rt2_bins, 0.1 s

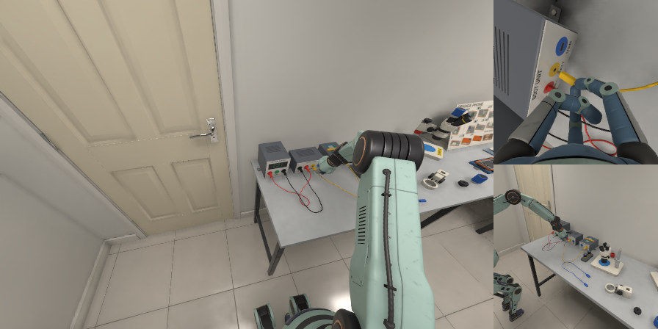R 593 -346 817, 44 -4 -90, -89 12 -44, 13, tips 0 27 97, 5 4 144, -9 4 146. Base. Camera 54 192 1498, 70 -16 -70, -22 -98 0

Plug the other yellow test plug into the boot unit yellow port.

0 129 128 128 128 128 128 255 128 128 128 128 128 128 128 128 128 128 128 128
